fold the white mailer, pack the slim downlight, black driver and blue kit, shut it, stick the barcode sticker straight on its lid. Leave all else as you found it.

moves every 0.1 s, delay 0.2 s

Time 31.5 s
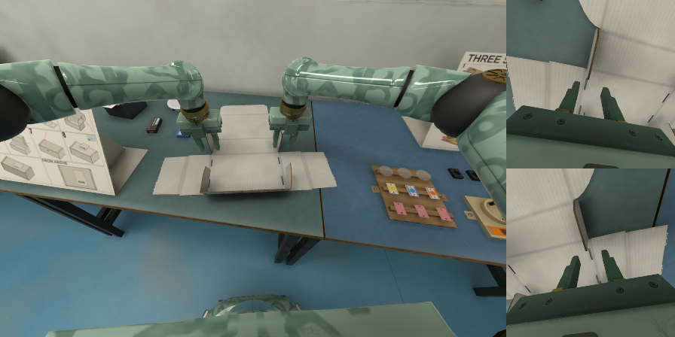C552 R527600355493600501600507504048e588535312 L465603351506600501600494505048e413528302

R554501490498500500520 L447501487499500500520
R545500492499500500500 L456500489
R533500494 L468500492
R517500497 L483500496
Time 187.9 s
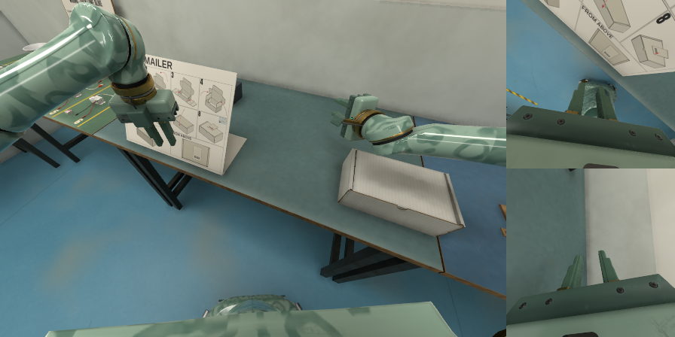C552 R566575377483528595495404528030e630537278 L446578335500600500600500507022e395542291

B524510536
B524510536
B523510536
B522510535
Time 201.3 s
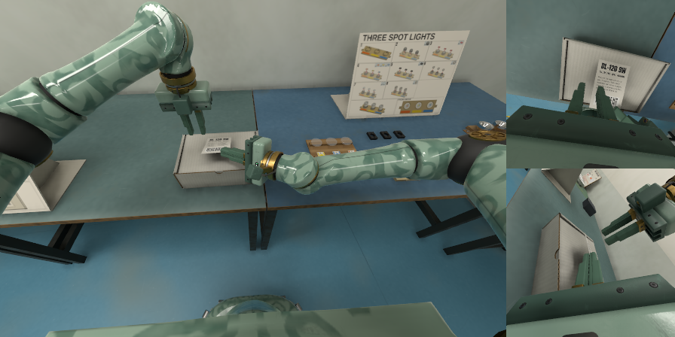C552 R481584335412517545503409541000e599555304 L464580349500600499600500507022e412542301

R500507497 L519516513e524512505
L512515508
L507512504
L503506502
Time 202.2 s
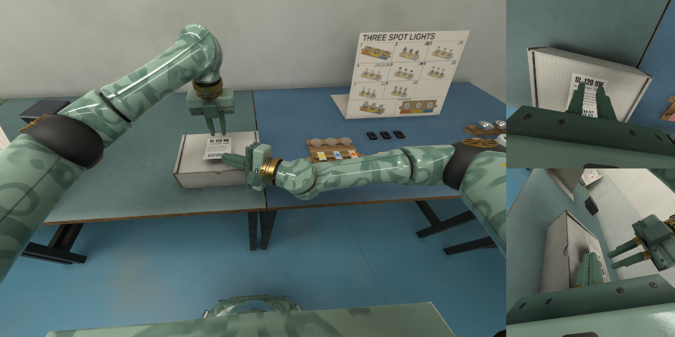C552 R481587334412518545503409541000e599558303 L474589356500600500600500508022e427548305

hold
L499499500
hold
hold
hold
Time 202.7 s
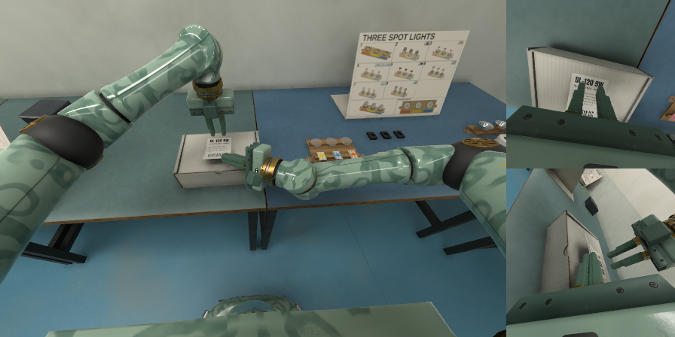C552 R481587334412518545503409541000e599558303 L474589356500600500600500508022e427548305

L500506499
L500514499
L500516500
L501512500
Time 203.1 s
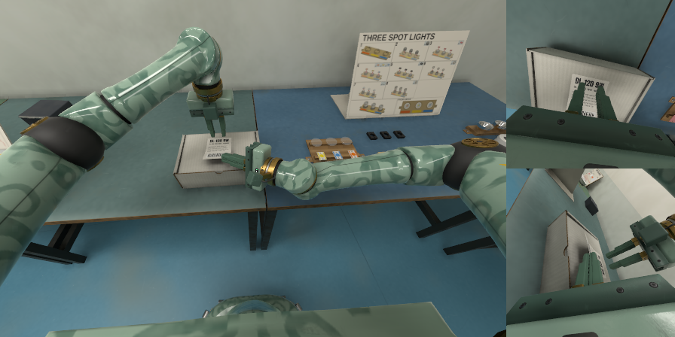C552 R481587334412517545503409541000e599558303 L474591356500600500600500508022e427549305

L501509499
L500507499
hold
hold
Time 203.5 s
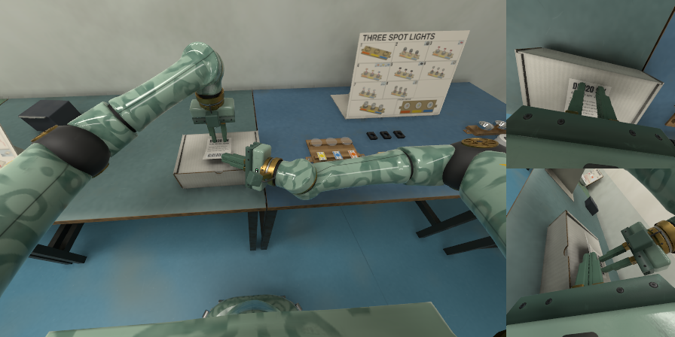C552 R481587334412518545503409541000e599558303 L474596357500600500600500508022e427553304

R500499500500500500512
R500498499500500500513
R501497499
R503498498500500500514
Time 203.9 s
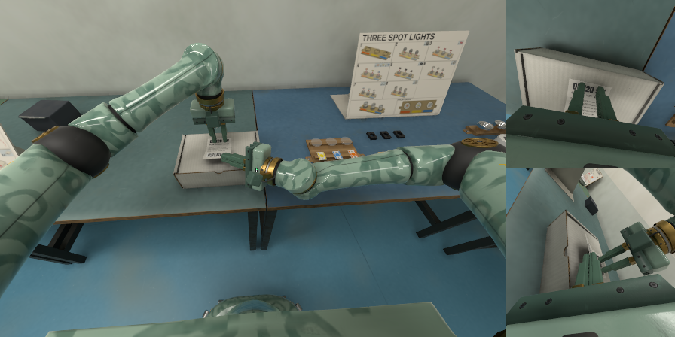C552 R481587334413517545503409541000e599558303 L474596357499600500600501508022e427553304

R510497494e510495496
R518496488e517493492
R526492484
R529490483500500500512
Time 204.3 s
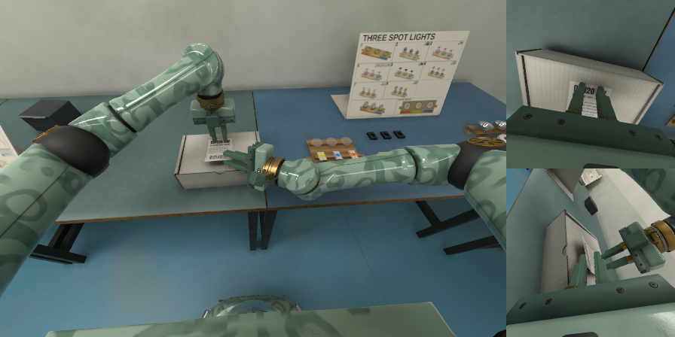C552 R484586333413517545503409541014e601558302 L474596356500600500600500508022e427553304

R533486487500500500500
R536482491500500500512 L500501500
R537477497 L500495499
R536475502500500501512 L500489495
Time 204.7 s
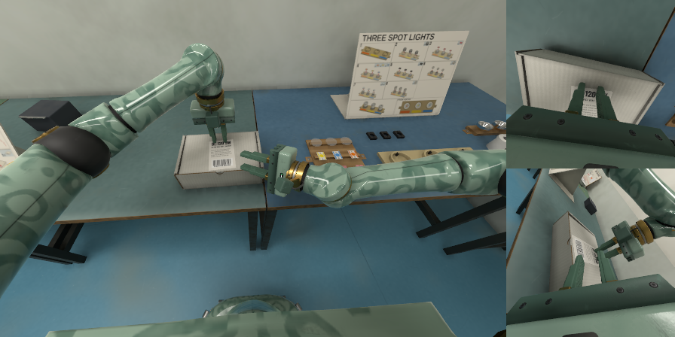C552 R497582327413518546503409541038e613554296 L474596357500600500600500508022e427553304

R533475504 L501490479
R528478503 L502497466
R516486502 L501507473
L500513489e496513496
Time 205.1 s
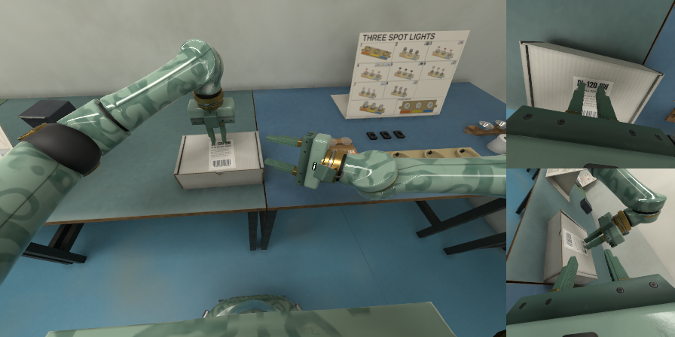C552 R512572327413517546503409541050e626545283 L474593351500600500600500508022e424551304

L500511498
L501502499
L501496498
L501490494
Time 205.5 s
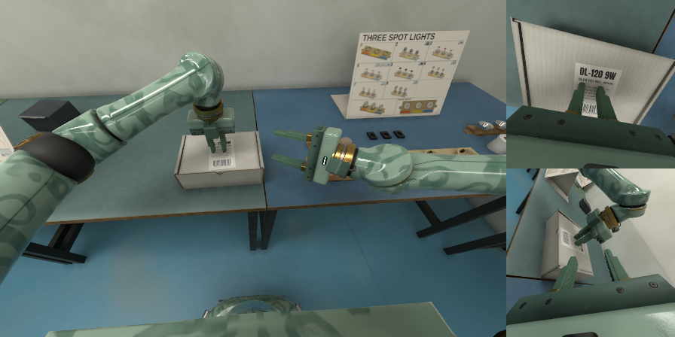C552 R514569328413517546503409541050e629543279 L474596346499600500600500508022e420554302

L501490481
L501497469
L501507475
L501513489
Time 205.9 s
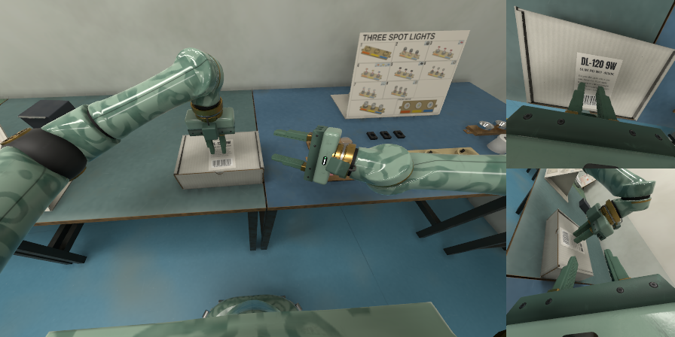C552 R514569328413517546503409541050e629543279 L475594341500600500600500508022e418552302

L501511497
hold
hold
L500489499
L499473499499500500516e499483503
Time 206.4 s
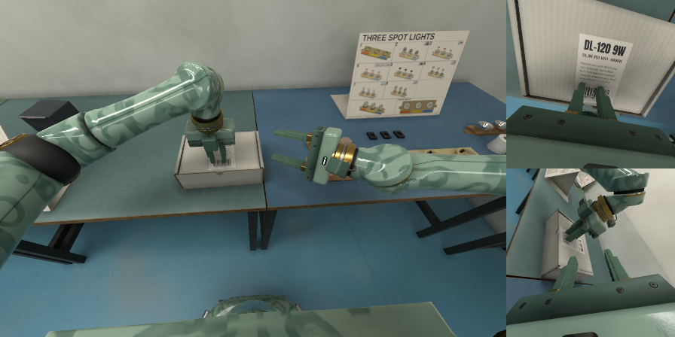C552 R514569328413517546503409541050e629543280 L475597336499600501600500508022e416554301

L495459500
L489454500500500500516
L476458502
L465466503500500500516
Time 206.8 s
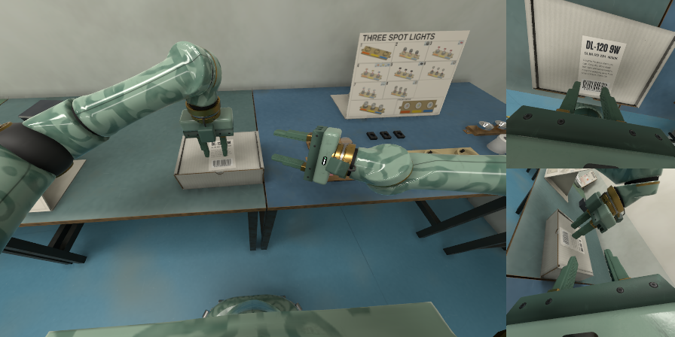C552 R514570328413517546504409541050e629543279 L475587336500600500600500508038e415547302

L464474503e478485490
L469480502
L482489500
hold
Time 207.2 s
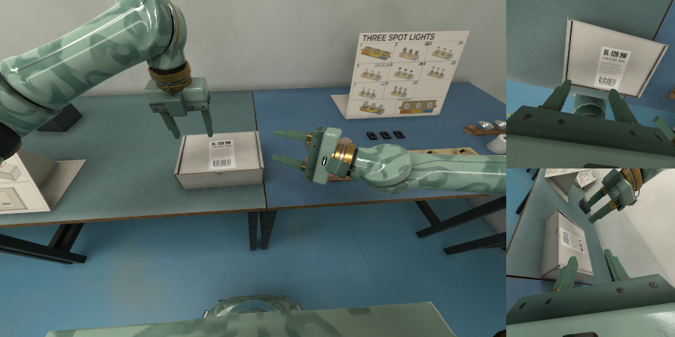C552 R514570328413517546503409541050e629543279 L462572337500600501600500509070e406536299

hold
hold
L500500500
L502501501500500500489
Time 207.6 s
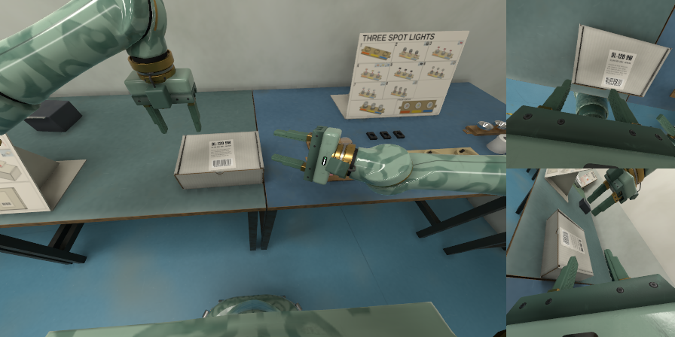C552 R514570328413517546503409541050e629543279 L458569337500600500600500508070e403534297

L509508508
L518515515500500500489
L526521520
L529525523500500500488
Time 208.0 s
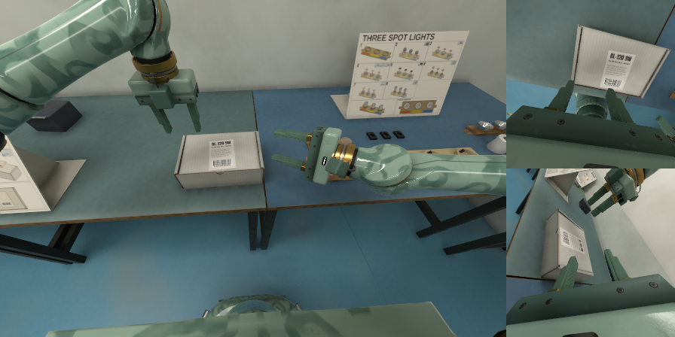C552 R514570328413517546503409541050e629543280 L459570339500600500600500509059e405535298

L527529522e533526510
L523533519501500499500
L515532512
L508528506
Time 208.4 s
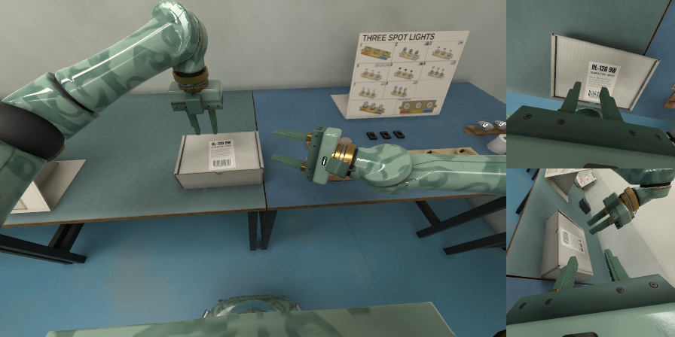C552 R514570328413517546503409541050e629543279 L470581348499600499600501508035e418543304

L504522502
L502516501
L500511501
L500508500
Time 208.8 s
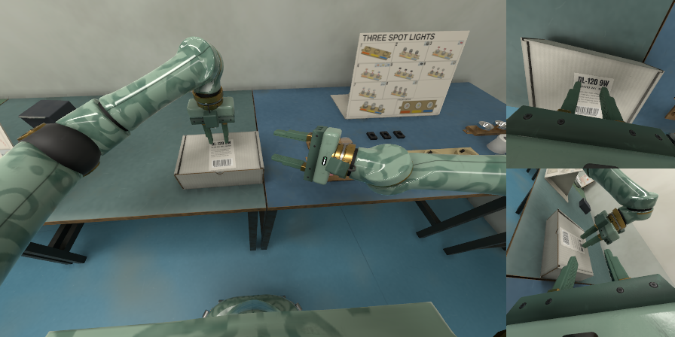C552 R514570328413517546503409541050e629543279 L474594352500600499600500509035e424552304

L500504499
L500502499
L500496498
L500490494
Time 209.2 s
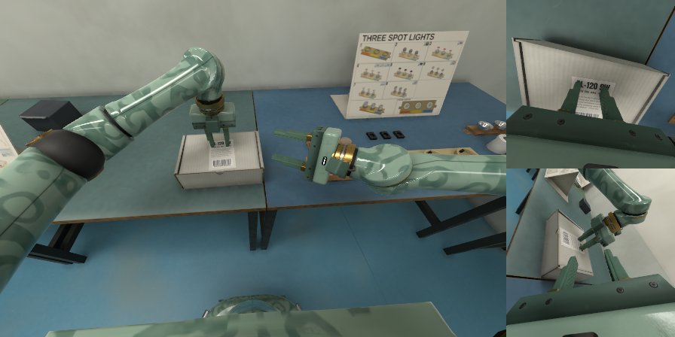C552 R514570328413517546503409541050e629543280 L474597352500600500600500509035e425554304

L502491480
L504498467e484502495
L503507473e489509495
L502512488
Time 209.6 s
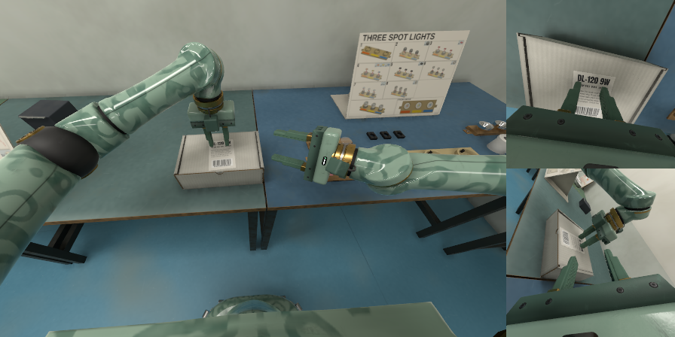C552 R514570328413517546503409541050e629543279 L475594349500600500600500509035e422552303

L501509497
hold
L500497498
L500491495
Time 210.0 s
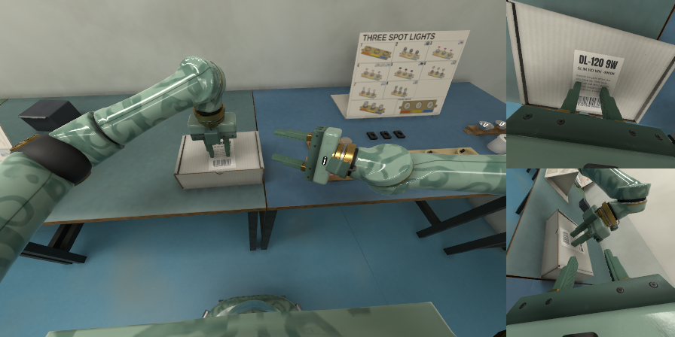C552 R514569328413517546503409541050e629543279 L476596342500600501600500509036e419555301

L502491483
L504497471
L502506477
L501512490
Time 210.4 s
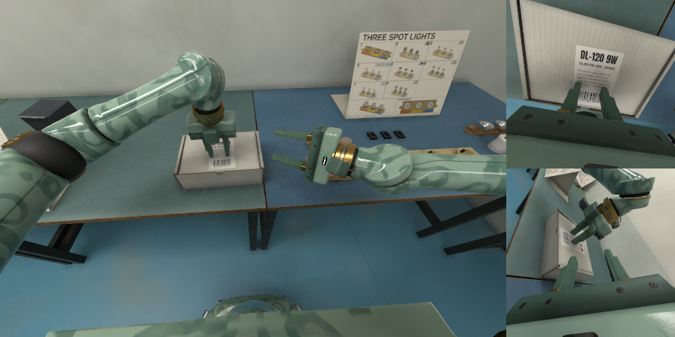C552 R514569328413517546503409541050e629543279 L476594338500600500600500509035e417553301

L501510498
hold
hold
hold
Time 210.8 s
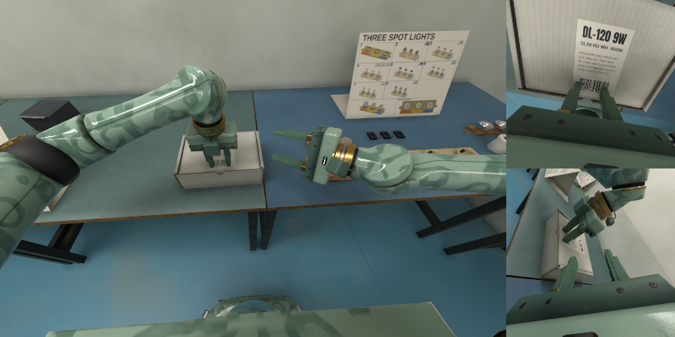C552 R514569328413517546503409541050e629543279 L477597333500600501600500509036e415554301

L500489499e500495501
L499473499499500500512e499482503
L494457501e495468504
L487451502500500500512e490463502
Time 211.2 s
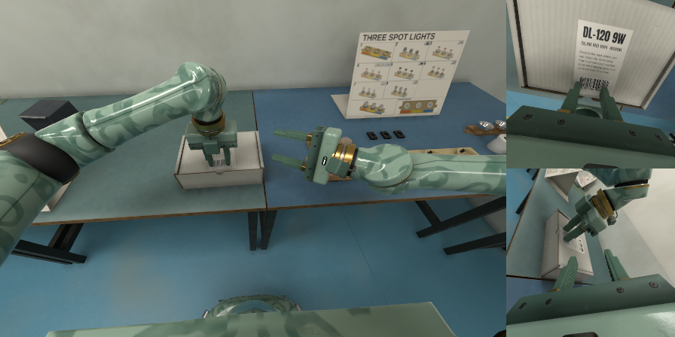C552 R514570328413517546503409541050e629543279 L477594333500600500600500509035e415553300

L473457506e482469496
L461466510500500500511
L460475510
L468482508
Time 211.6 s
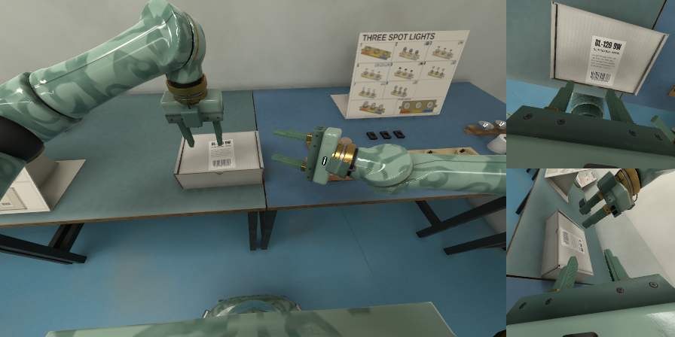C552 R514570328413517546504409541050e629543279 L469575335500600500600500509070e411540301

L483490505
hold
L499500500
hold
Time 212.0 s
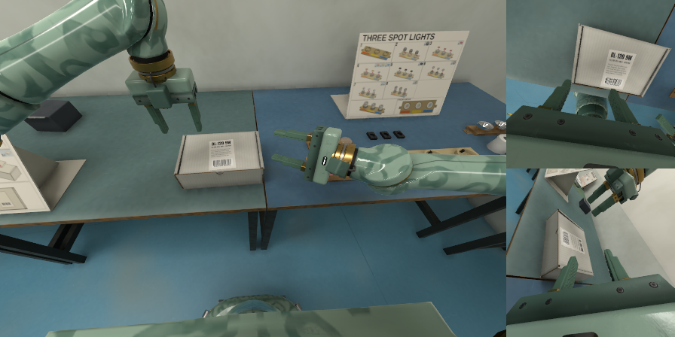C552 R514570328413517546503409541050e629543279 L458569338500600500600500509070e403534297

hold
hold
hold
hold
hold
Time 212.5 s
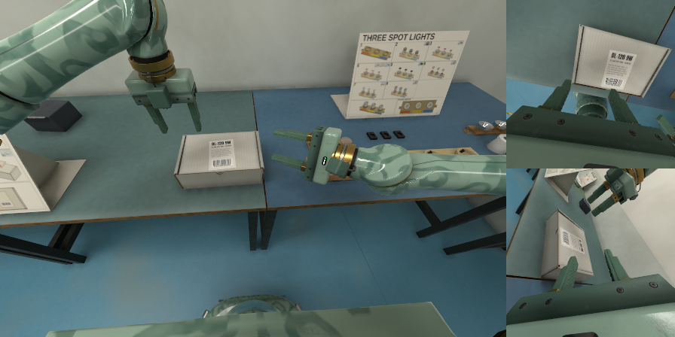C552 R514570328413517546503409541050e629543279 L458569338500600500600500509070e403534297

hold
hold
hold
hold
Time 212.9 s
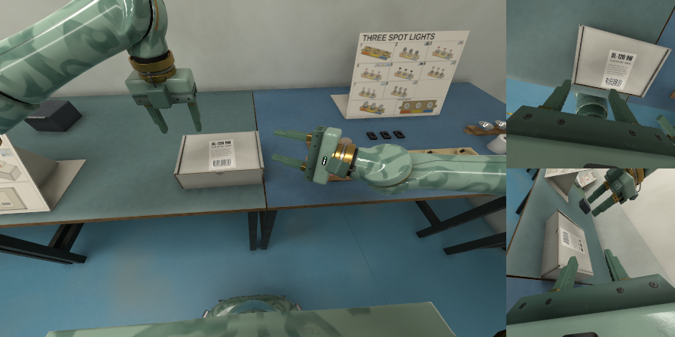C552 R514570328413517546503409541050e629543279 L458569338500600500600500509070e403534297

hold
hold
hold
hold
hold
hold
L500499499
done
